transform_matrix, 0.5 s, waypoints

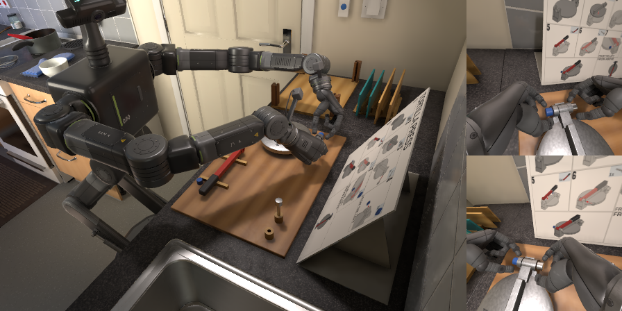R 661 77 51, -9 70 -71, 94 -17 -28, 18, tips 15 25 124, 15 72 125, 7 44 69, -10 41 62, -22 40 55. L 675 157 52, -24 -64 -73, -97 9 24, 15, tips 15 -26 124, 15 -68 125, 6 -44 70, -10 -42 63, -21 -39 58. Base. Camera 784 -688 657, -35 69 -63, 92 38 -9
right matrix: 0.318 0.944 -0.085 0.661 0.694 -0.171 0.699 0.077 0.646 -0.282 -0.710 0.051; gripper: 0.018; thumb: 0.015 0.025 0.124; index: 0.015 0.072 0.125; middle: 0.007 0.044 0.069; ring: -0.010 0.041 0.062; little: -0.022 0.040 0.055
left matrix: 0.090 -0.967 -0.237 0.675 -0.763 0.086 -0.641 0.157 0.640 0.238 -0.730 0.052; gripper: 0.015; thumb: 0.015 -0.026 0.124; index: 0.015 -0.068 0.125; middle: 0.006 -0.044 0.070; ring: -0.010 -0.042 0.063; little: -0.021 -0.039 0.058
base: 0.000 0.000 0.000

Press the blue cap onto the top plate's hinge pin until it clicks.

right matrix: 0.276 0.917 -0.289 0.644 0.893 -0.133 0.430 0.066 0.356 -0.376 -0.855 0.065; gripper: 0.016; thumb: 0.015 0.024 0.124; index: 0.015 0.068 0.125; middle: 0.006 0.044 0.075; ring: -0.010 0.041 0.066; little: -0.022 0.040 0.059
left matrix: -0.075 -0.982 -0.174 0.658 -0.922 0.135 -0.363 0.172 0.380 0.134 -0.915 0.060; gripper: 0.016; middle: 0.006 -0.044 0.074; ring: -0.010 -0.041 0.065; little: -0.021 -0.039 0.059
base: 0.000 0.001 0.000
